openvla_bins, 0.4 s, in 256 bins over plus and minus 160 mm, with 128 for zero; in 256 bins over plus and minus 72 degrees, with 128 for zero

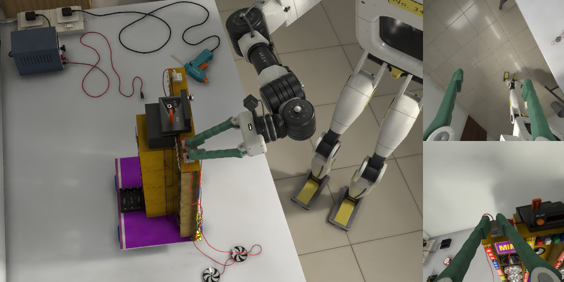R -42 18 1220, -96 26 10, -16 -81 57, 12. L 760 116 1006, -8 57 82, -85 -47 25, 124. Camera 1580, 5 -54 -84

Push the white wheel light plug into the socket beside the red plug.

126 130 130 127 128 129 0 128 128 128 128 128 128 255
